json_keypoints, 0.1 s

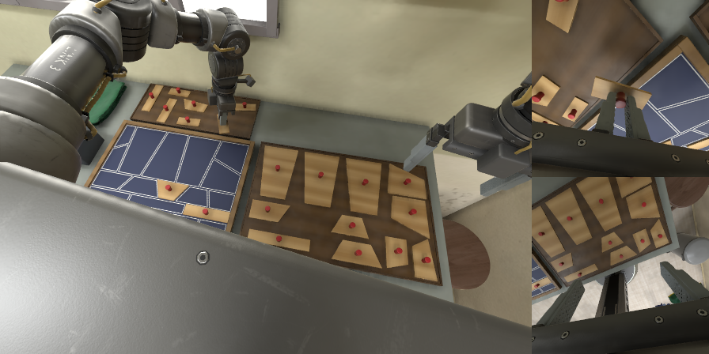R 370 -210 362, 0 1 -100, -8 -100 -1, 110. L 577 315 88, -11 17 -98, -83 -56 -1, 15. Base. Camera 110 19 703, 44 14 -89, 30 -95 0
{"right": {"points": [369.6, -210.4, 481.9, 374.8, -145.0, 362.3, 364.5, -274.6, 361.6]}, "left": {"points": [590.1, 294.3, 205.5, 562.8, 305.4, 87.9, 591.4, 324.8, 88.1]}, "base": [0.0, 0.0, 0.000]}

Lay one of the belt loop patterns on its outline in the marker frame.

{"right": {"points": [370.0, -210.7, 481.4, 375.2, -145.3, 361.7, 364.9, -274.9, 361.0]}, "left": {"points": [539.4, 282.9, 207.4, 511.6, 290.3, 90.1, 531.9, 310.6, 90.1]}}
